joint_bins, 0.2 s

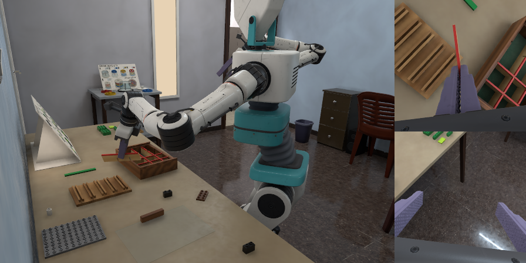R joints 73 124 -44 139 -75 62 32, 352 -401 377, 68 3 -73, -7 -99 -11, 128. L joints 41 64 -43 109 -114 72 56, 514 309 125, 40 -17 -90, 28 -91 30, 3. Torso joints 347. Base. Camera -183 1135 553, 39 -87 -30, -91 -42 1

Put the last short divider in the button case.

128 128 128 128 128 128 128 255 145 94 113 128 91 163 175 0 128 128 128 128
